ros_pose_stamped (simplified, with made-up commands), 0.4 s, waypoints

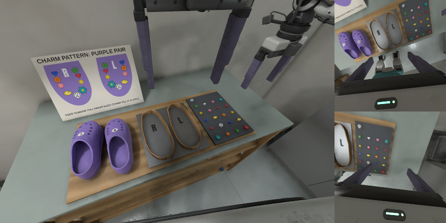R 526 -434 1028, 0 0 -100, 23 -97 0, 128. L 366 -72 1180, 0 0 -100, 0 -100 0, 128. Base. Head -7 49. Camera 147 -10 1334, 65 -8 -76, -12 -99 0
right_pose: {position: {x: 0.5260, y: -0.4343, z: 1.0278}, orientation: {x: 0.993, y: 0.115, z: -0.002, w: 0.000}}
right_gripper: {position: 0.1280}
left_pose: {position: {x: 0.3659, y: -0.0724, z: 1.1798}, orientation: {x: 1.000, y: 0.001, z: 0.000, w: 0.000}}
left_gripper: {position: 0.1280}
base: {forward: 0.0000, left: 0.0000, turn_left: 0.000}
head: {pan: -0.122, tilt: 0.859}

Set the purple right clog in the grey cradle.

right_pose: {position: {x: 0.5259, y: -0.4342, z: 1.0275}, orientation: {x: 0.993, y: 0.115, z: -0.002, w: 0.000}}
left_pose: {position: {x: 0.3883, y: 0.0413, z: 1.0936}, orientation: {x: 0.997, y: 0.072, z: -0.001, w: 0.001}}
head: {pan: -0.123, tilt: 0.859}
